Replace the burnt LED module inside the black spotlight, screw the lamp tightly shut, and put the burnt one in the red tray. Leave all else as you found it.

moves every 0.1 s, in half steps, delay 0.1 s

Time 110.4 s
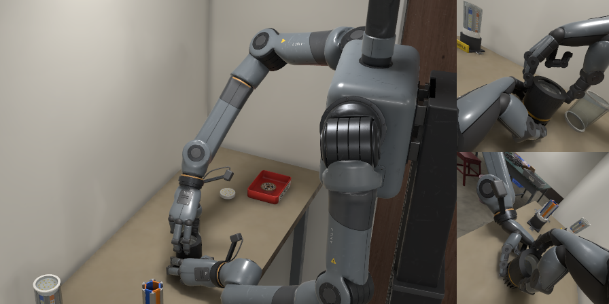C530 R482778615500600500458501409060t517507624i527584625m506585625r487541557e532674691 L484794615485550585598499518060t518490623i527413625m506414625r486457556e564730517

R495498496500610500500i499487498m500486497e447438435 Le503500500
R496500501503610500500t503530496i499488499e476502463
R501500504504610499500t504528497i499490499m500488498e499550488
R503500508503610498500t504526497i500491499m500489498
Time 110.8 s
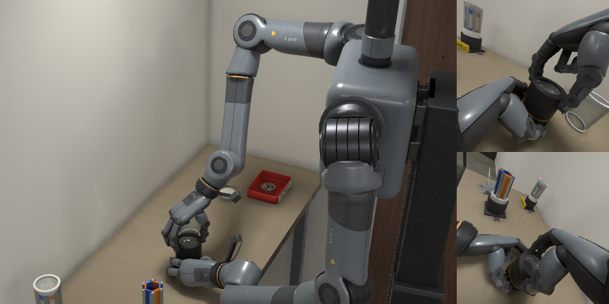C530 R481777614500600499405500469059t515507623i527582625m506583624r486543556e522662680 L484794614485550585598499518060t518490623i527414625m506413625r486457556e564730517

R503502505503608498500t503524498i500492500m500490499e493562466
R503502498503608498500t502523498
R501502494503610498500t502522498m500491498e495566447
R502504496503606498500t502523498m500490498
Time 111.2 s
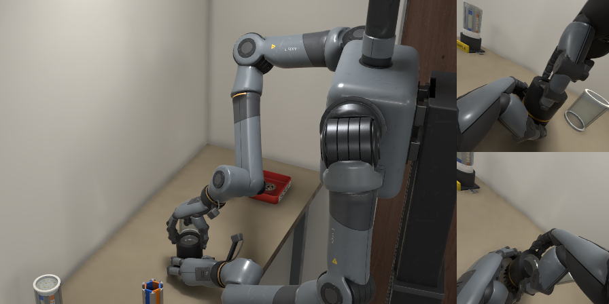C530 R482777616500600499412500548060t516507624i527583625m506584625r486543556e522675675 L485794615484550585598499518060t518490623i527414625m506414625r486457556e564731518

R503504498502586499500t502524498i499490499m500489498e502548457
R503502498500562497500t502526497i499489499m500488498
R500502497499532498500t502527497m500487498
R500502497499510498500i499488499
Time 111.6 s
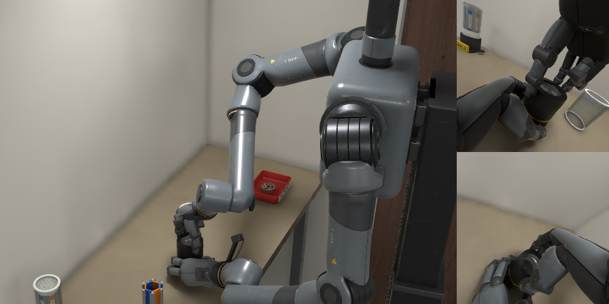C530 R482777616499600501458499591060t516508624i527583625m506584624r486543556e522686666 L485794615485550585598500518060t517491623i527414625m506413625r486457556e564730517

hold
hold
Rt501520498i500491499m500490498
R498502501497498500500t500507500i500497500m500497500
R498502501497492500500t500499500i500501500m500501500
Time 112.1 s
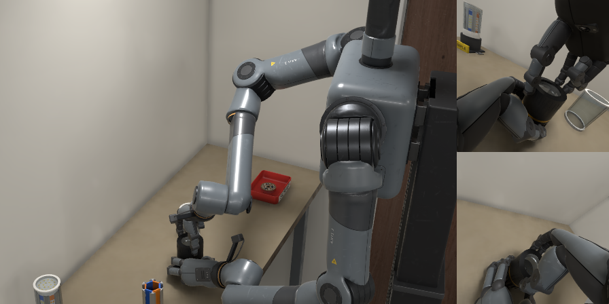C530 R482777615500600501463499593060t516508624i527583625m506584624r486543556e522687665 L485794615484550585598500518060t517491623i527414625m506413625r486457556e564730517

R498500501497486500500t500499500i500501500m500501500
R500500500498468501500t500499500i500502500m500502500
R500500500498446501500t500498500i500502500m500502500e496468525
R498500501498422501500t500496500i501505500m500505500r500499502
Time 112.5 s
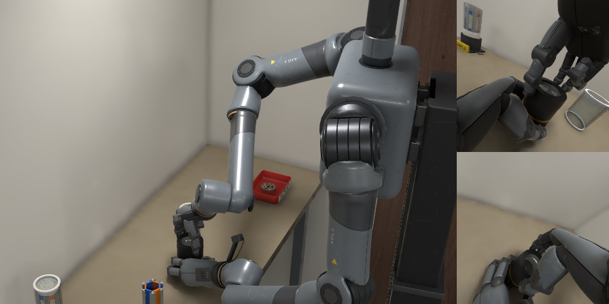C530 R482778615500600500451500587064t517505624i527585625m506586624r486543556e522685667 L485794615484550585598500518060t517491623i527414625m506414625r486457556e564730518

R498498501498402501500r500499505e498442543
R500498500498392501500t500499500m500503500r500499505
R500498500498388501500r500499505e509438547
R500498500498390501500r500499505e521456554
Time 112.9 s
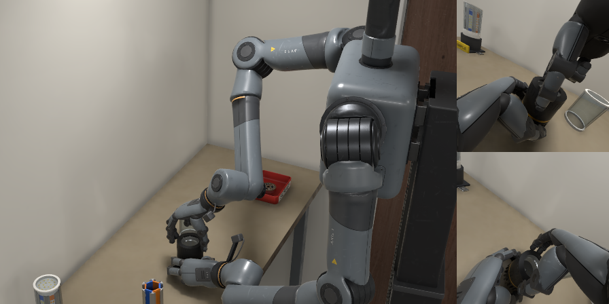C530 R482778615500600500407500538072t516502624i527590625m506591624r487542560e522674676 L485794615484550585598500518060t517491623i527414625m506414625r486457556e564730518

R498496501497390502500t500501500r500499504
R498498501497388502500r500499503
R498496501497388502500t500502500r500499502
R500498503498390501500
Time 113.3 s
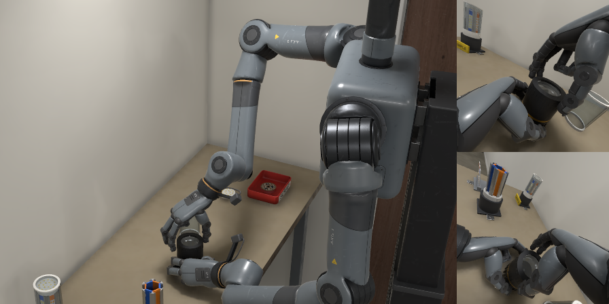C530 R482777615500600500410500457072t517502624i528590625m506591624r487541565e527667686 L485794615484550585598500518060t517490623i527414625m506413625r486457556e564730518

R498498504498390501500r500500501
R496500505498390501500t500502500e513548501
R496500505498390501500
R498500501498390501500
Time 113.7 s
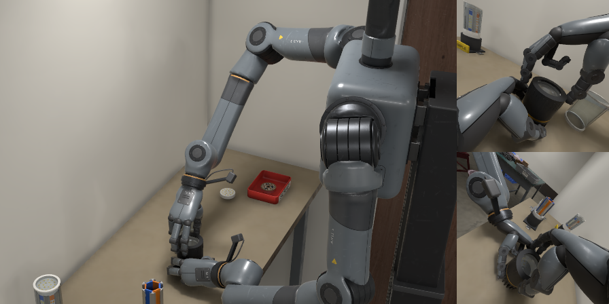C530 R482778615499600500469500405071t517503624i528590625m506591624r487540567e531672689 L485794615484550585598500518060t517491623i527414625m506413625r486457556e564730518

R499498498497392500500t500499500
R499498498497392500500t500499500
R498498497498390501500
R498500497500390500500
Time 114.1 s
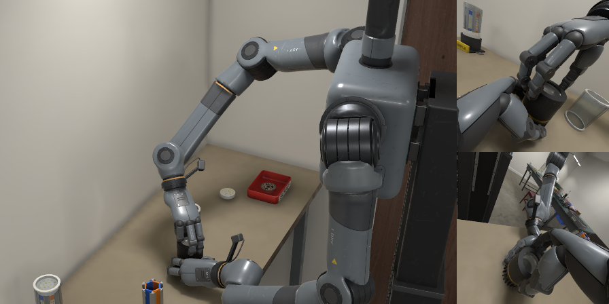C530 R482778616500600500548500412071t517503623i528590625m506591624r487540567e524678677 L485794615484550585598500518060t517491623i527414625m506413625r486457556e564730518

R500500497500390500500
R500500497498390501500
R500500497500390503500
R500500497501390502500
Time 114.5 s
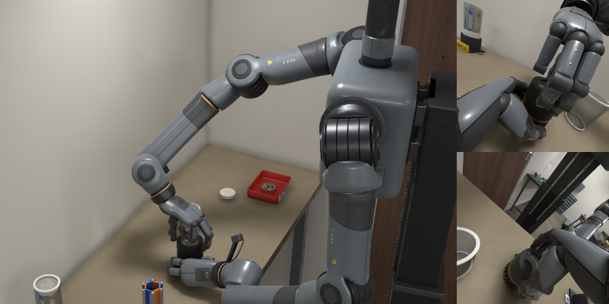C530 R482778616500600499597500476071t517503624i528590625m506591624r487540567e517681656 L485794615484550585598500518060t517491623i527414625m506413625r486457556e564730518

R500500497501394502500
R499500496500414500500e495486462
R500500497500438500500
R502500499500466500500
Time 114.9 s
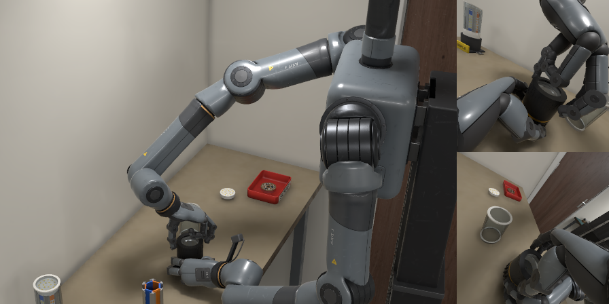C530 R482777616500600500588500548071t517503624i528590625m506591624r487540567e515678643 L485794615484550585598500518060t517491623i527414625m506413625r486457556e564731518

hold
hold
hold
Rt500506500i499494500m500494500
R499500498500504500500t500512500i499489500m500489500
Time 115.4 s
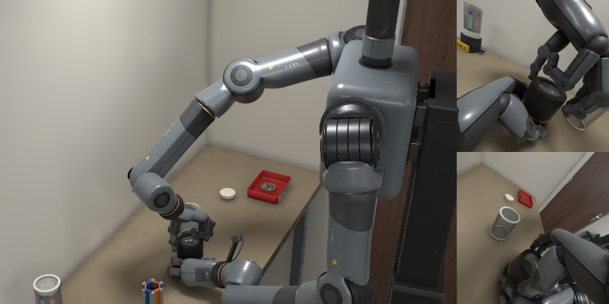C530 R482777616500600500579500561071t517503624i528590625m506591624r487540567e515677642 L485794615484550585598500518060t517491623i527414625m506413625r486457556e564731517

R500500500500508500500t500505500i500498500m500498500
R500500500500514500500t501516499i500494500m500494499r500500498
R500500500500532500500t502530496i499487499m500488498r500500497
R500500500500554500500t503538493i499481499m500482497
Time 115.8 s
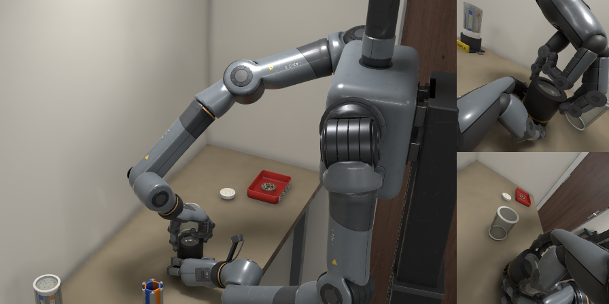C530 R482777616500600500583500556062t516508623i527586625m506587624r487540567e515678642 L485794615484550585598500518060t517491623i527414625m506413625r486457556e564731517

R500500500500578500500r500500497
R500498500502598499500t504539491i498478497m500479496r500500497
R500498500502606499500
R497498500500608500500r500500497
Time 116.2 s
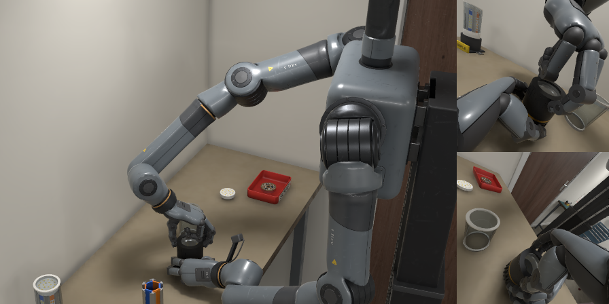C530 R482778616500600500600500504059t516510624i527585625m506586624r487540563e517682649 L485794615484550585598500518060t517491623i527414625m506414625r486457556e564731517

R497498500500608500500
R497498500500610500500
R497498500500610500500r500501497
R496498501500610500500
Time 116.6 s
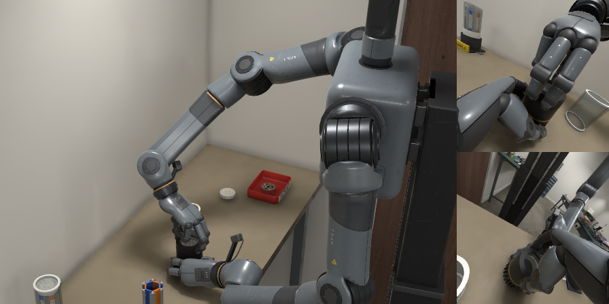C530 R482778616500600501572500431059t516510624i527585625m506586624r487540560e522682669 L484794615485550585598499518060t518490623i527414625m506414625r486457556e564731517

R496498501500608500500
R497498500500610500500
R497498500500610500500r500501499
R498500497500608500500
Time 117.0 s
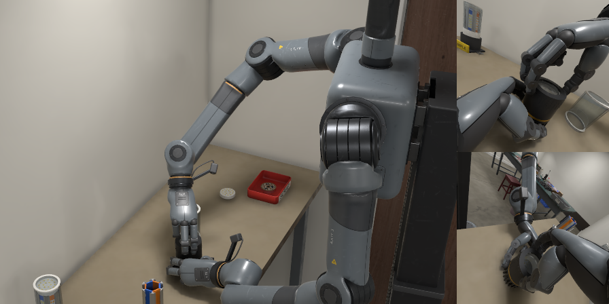C530 R482778616501600501498501400059t517510624i527585625m506585624r487541557e532680688 L484794615485550585598499518060t518490623i527414625m506414625r486457556e564731517

R500500493500608500500
R499500491499610498500e431400436
R495498496500610500500e442430431
R494500502503608500500i499481498m500482496r500501500e475494461 Le500498500
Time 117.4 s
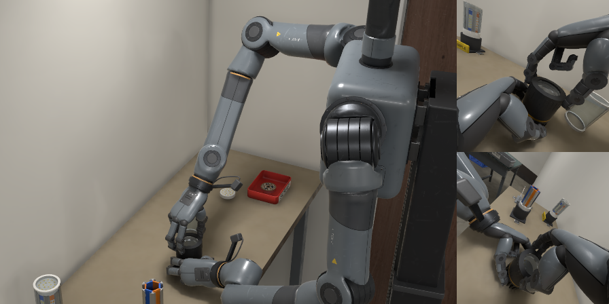C530 R482778615501600499426500432059t516508624i527583625m506584625r486542557e525664685 L484794615484550585598499518060t517490623i527414625m506413625r486457556e564731517

R499500506504594499500e501536494
R502502506503578500500
R502502503503558500500
R500502500503544500500
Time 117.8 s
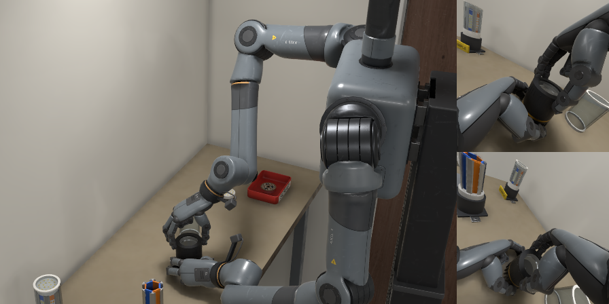C530 R482778615500600499400500496059t516508624i527583625m506584624r486543556e523667680 L484794615485550585598499518060t518490623i527414625m506413625r486457556e564730517

R500502500502538499500
R500502500502538499500e495518482
R501502502502538499500t507540491i499482497
R501502502502536499500
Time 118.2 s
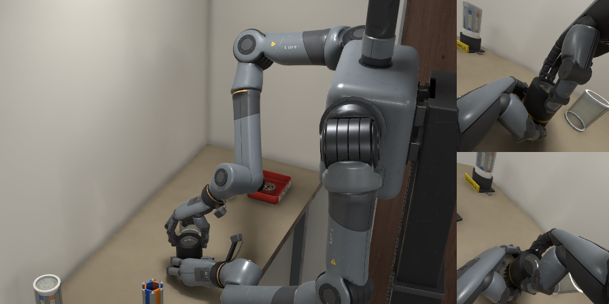C530 R482778615500600500404500527059t514508623i527583625m506584624r486543556e522671677 L484794615485550585598499518060t517490623i527414625m506413625r486457556e564730517

R501502502500528500500
R501502502499520498500t508539492i499483498m500483496
R501502502499514498500
R501502502502514499500t511537493
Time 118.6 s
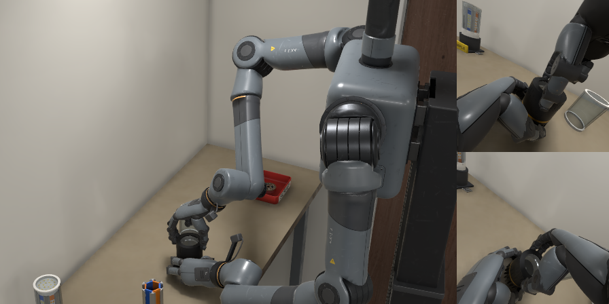C530 R482778615499600500411500545059t513508623i527583624m506585624r486543556e522675675 L484794615485550585598499517060t516490623i527414625m506413625r486457556e563730517

R501500502500496500500 L500500500500500500500
hold
hold
hold
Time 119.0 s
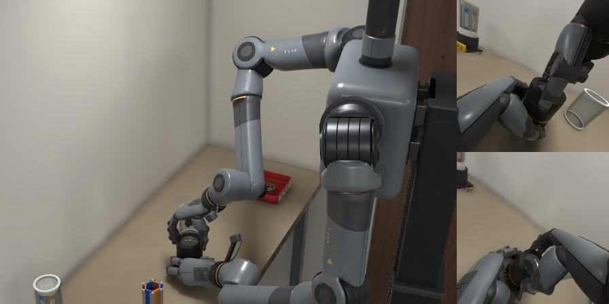C530 R482778615499600500410499544059t515508624i527583625m506584624r486543556e522675675 L485794615487550585599499516060t515490623i527414625m506413625r486457556e562730516

hold
Rt509539492 Lt503481498i499510499m500511499
R500498500499502498500 Lt500499500i500500501m500501500
R500498500499500498500 Lt500501500i500499500m500499500
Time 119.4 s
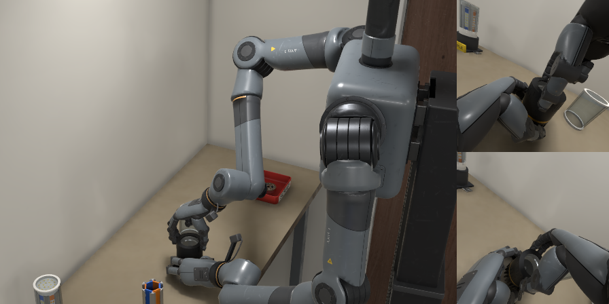C530 R482778615499600500410499544059t516508624i527583625m506584624r486543556e522675675 L484794615487550585599499516062t515491623i527413625m506412625r486457556e562730516

R500500500500498500500 Lt500501500i500498500m500499500
Rt505540491i498481498m499483497 Lt500502500i500498500m500499500
R500500500500498500500 Lt500502500i500498500m500498500
L502498499t501510500i501491500m500492500r500501504
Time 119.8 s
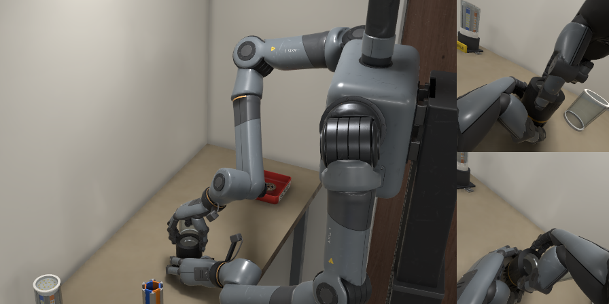C530 R482778615499600500409499542059t521508624i527584625m506583624r486543556e522675675 L484794615486550585599499517066t515493623i527410625m506410625r486457556e562730517

R500496500499498498500 Lt501510500i501490499m500489499r500501505
R500484500t501540491 Lt501507500i501492499m500492499r500501505
R499466498e496476505 L499498498t501502500i500499499m500499499r500501505
R499434498500506500500t500538492e496458512 L502494489i500502500m500504500r500501505
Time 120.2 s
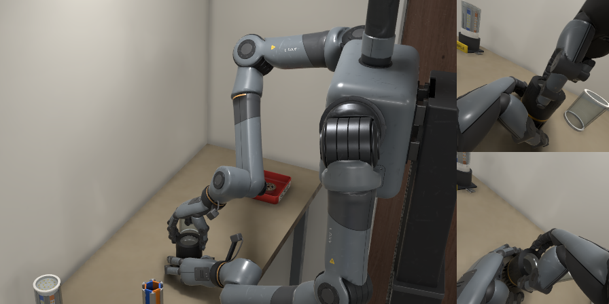C530 R482776616500600500409500541059t520509624i527584625m506584624r486543556e522674676 L484794615486550585599499517085t516502623i528401625m506400624r487458561e563730517

R500404497500512500500e497442517 L507492475i500504500m500505500r500501504
R502388499500516500500e500440517 L511484460r500501503
R501390504500520500500t502537492i499482498m500483496e505440521 L510476449
R501414536500522500500e515450531 L511462443i500501500
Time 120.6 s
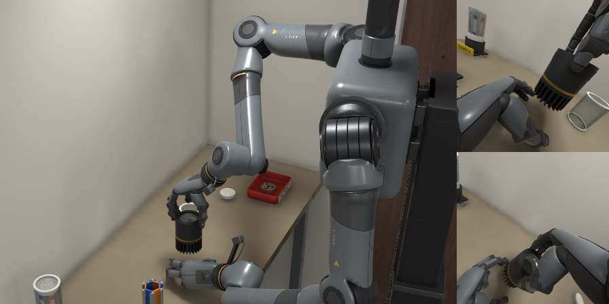C530 R482756616500600500413500550059t518509624i527584625m506585625r486543556e522664679 L486791609485550585598499517081t517502623i528405625m506405624r487460566e565729512

R503442571500524500500e531458547 L510452444e514484468
R503470598500524500500e543470558 L509458457e524476458
R503488608500524500500e549480559 L506470474e514484471
R503498613502522499500e552482556 L504486488e505492487
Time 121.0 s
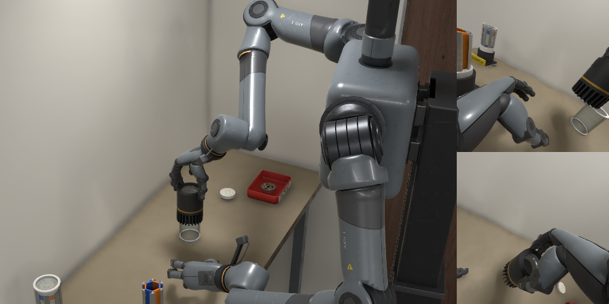C530 R482746631499600499423500564059t518509624i527584625m506585625r486543556e528654689 L488782598485550585598499517080t517502623i528405624m506405624r487460567e570724502

R502498611502522499500e556482551 Le499498496
R503498608500522500500e559482549
R505498609500522500500e559486542
R505496609500522500500e557484536
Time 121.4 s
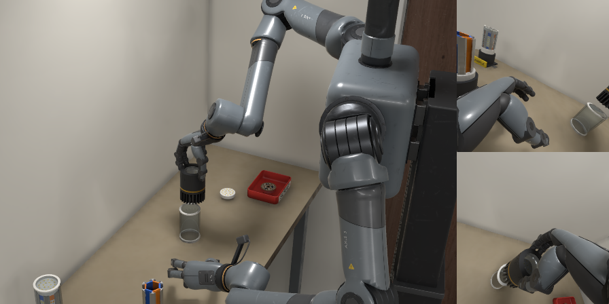C530 R483747655500600499435501576059t518509624i527584625m506585625r486543556e540651701 L488782597486550585599499517080t517502623i528405624m506405624r487460567e571723500

R504498610503522500500t502536493i499482498e555486532
R501500609503522500500e551490528
R503508608500522500500e544492521
R503520605500522500500e532498514
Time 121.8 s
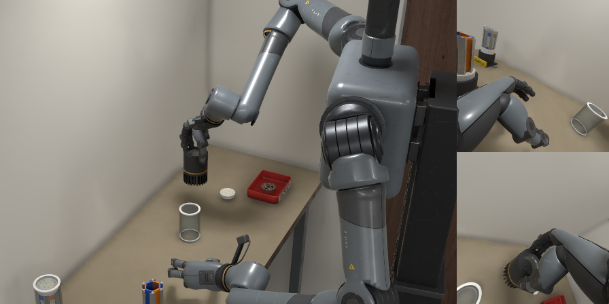C530 R484747679500600500449500586059t517509624i527584625m506585624r486543556e552648708 L488782597486550585599499517080t517502623i528405624m506405624r487460567e571723500

R504534603500522500500e522508511
R504540600500522500500e515518507
R504542600501522502500e508518504
R504542600503522500500e505520504
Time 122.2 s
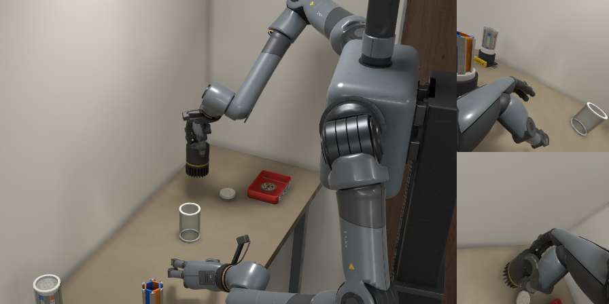C530 R485756702500600499463501593059t517509624i527584625m506585624r486543556e558650710 L488782597486550585599499517080t517502623i528405624m506405624r487460567e571723500

R504540600502522499500e494522499
R503542598500522500500e494526499
R503542598501522502500e490528500
R504544593501522502500e485530493
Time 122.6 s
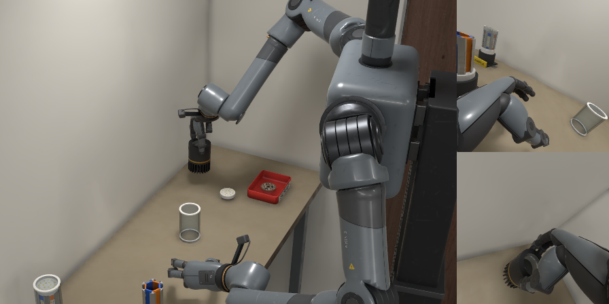C530 R485766723500600499479501598059t517509624i527584625m506585625r486543556e557655711 L488782597486550585598499517080t517502623i528405624m506405624r487460567e571723500

R503544581500518500500
R502540548500510500500
R502534516
R502522499
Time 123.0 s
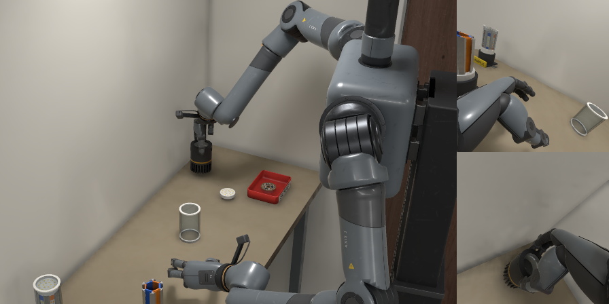C530 R486775738500600499490501599059t517509624i527584625m506585624r486543557e554662709 L488782597486550585598499517080t517502623i528405624m506405624r487460567e571723500

R502512496
R503508498t502537492i499482498
R502506499500502500500
R503506500
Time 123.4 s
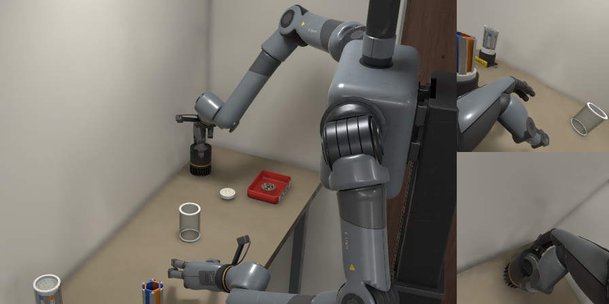C530 R485777737500600500490500599059t517509624i527584625m506585624r486543557e553665708 L488782597485550585598499517080t517502623i528405624m506405624r487460567e571723500

hold
R500498500500500500500
hold
hold
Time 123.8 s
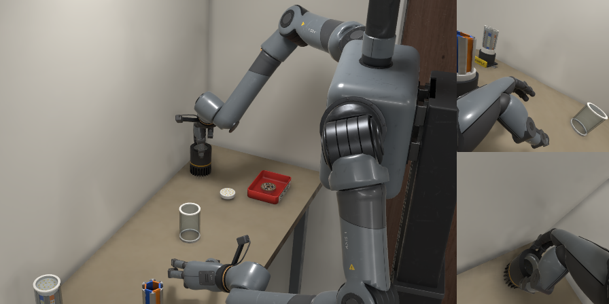C530 R485777737499600501490499600059t516509624i527584625m506585624r486543557e553665708 L488782597485550585598499517080t517502623i528405624m506405624r487460567e571723500

hold
hold
R500496500
hold
hold
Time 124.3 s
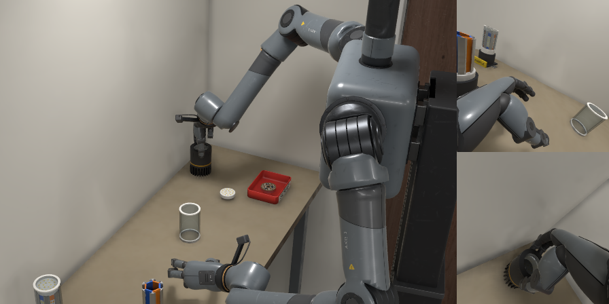C530 R485777737500600500490500600059t516509624i527584625m506585624r486543557e553665708 L488782597486550585599499517080t517502623i528405624m506405624r487460567e571723500

hold
R502504499500498500500t503529496i499486499m500487498
R504508499499496498500t501510500i500495500m500495500
R504508499t500499500i500501500m500501500
R503508500497496500500i500502500
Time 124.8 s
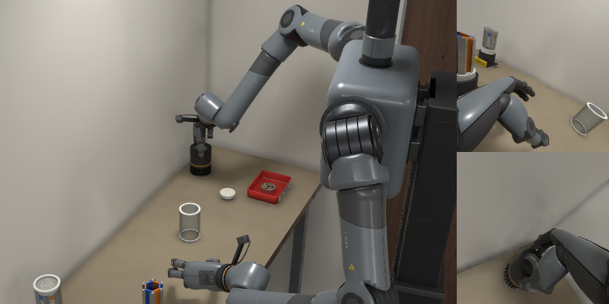C530 R485777737500600500489500599060t517508624i527584625m506585624r486543557e553665708 L488782597485550585599499517080t517502623i528405624m506405624r487460567e571723500

Rt499499500i500502500m500503500
R503504500500496500500t499499500i500502500m500503500
R503500500t500495499i500505500m500506500r500499502
R503496500500498500500t500490499i501510500m500510500r500499505
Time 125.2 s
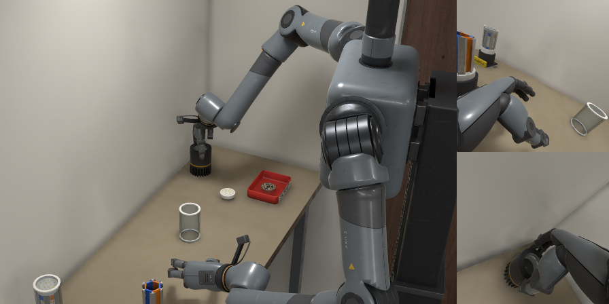C530 R485778737500600500486500599066t516505624i527587625m506588624r486543557e553665708 L488782597486550585599499517080t517502623i528405624m506405624r487460567e571723500

R500486500t501492500i501508500m500508500r500499505
R499474498500498500500t501496500i500503500m500503500r500499505
R499456498t500501500m500499500r500499505
R499442498t500502500i500499500r500499504
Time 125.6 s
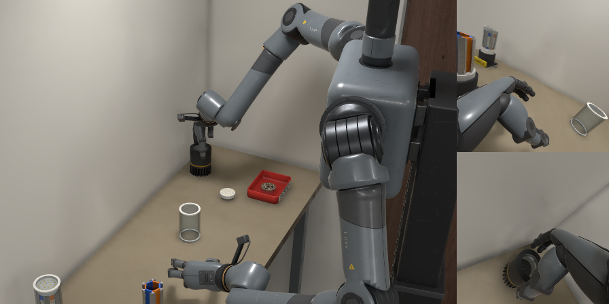C530 R486776737500600500485500599083t517496623i528595625m506596624r487542562e555663709 L488782597486550585599499517080t517502623i528405624m506405624r487460567e571723500

R500448500r500499503
R500464500e511474505
R500482500e504484502
Rr500500501e500494500
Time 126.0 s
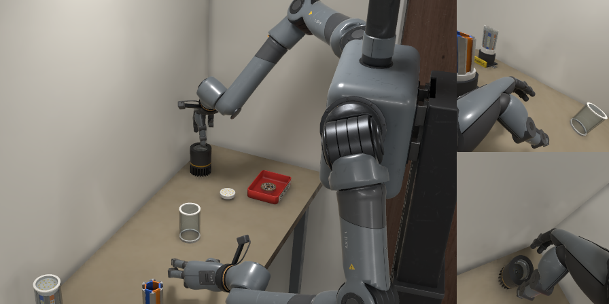C530 R486765737500600500485500599080t517498623i528594625m506595624r487540566e558657711 L488782597486550585599499517080t517502623i528405624m506405624r487460567e571723500

hold
hold
R501492492
R506482481
